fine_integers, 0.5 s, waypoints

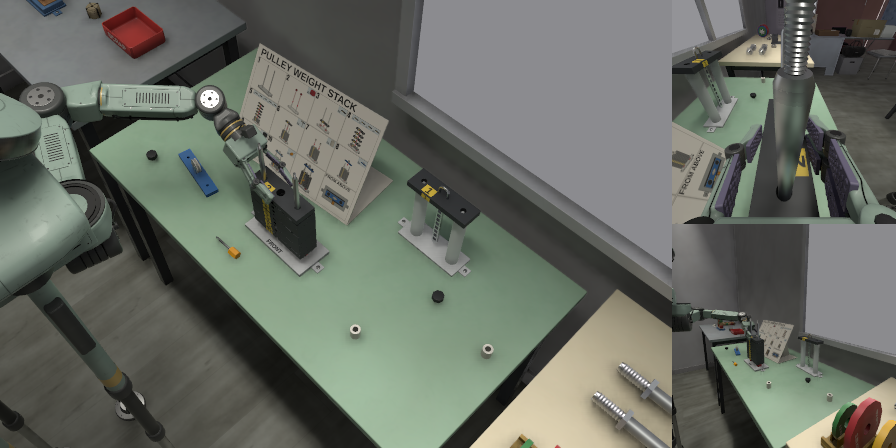R 631 -94 206, -1 -91 -42, -100 0 1, 54. Base. Camera 86 -882 1418, 39 42 -82, 73 -69 -1
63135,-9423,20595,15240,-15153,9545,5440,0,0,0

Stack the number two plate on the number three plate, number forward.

63128,-9414,20262,15212,-15139,9568,6761,1,3,1
